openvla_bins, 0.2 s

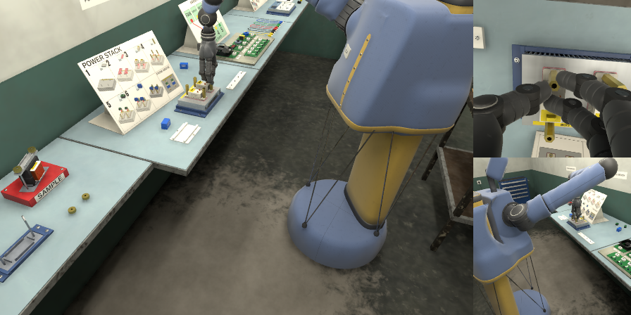R -119 -353 1461, -2 78 63, -32 59 -74, 0, tips 0 -12 176, 15 14 178, -15 0 174. Base. Camera 1579, 3 -77 -63

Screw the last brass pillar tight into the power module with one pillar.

130 127 129 126 184 176 0 128 128 128 128 128 128 128 128 128 128 128 128
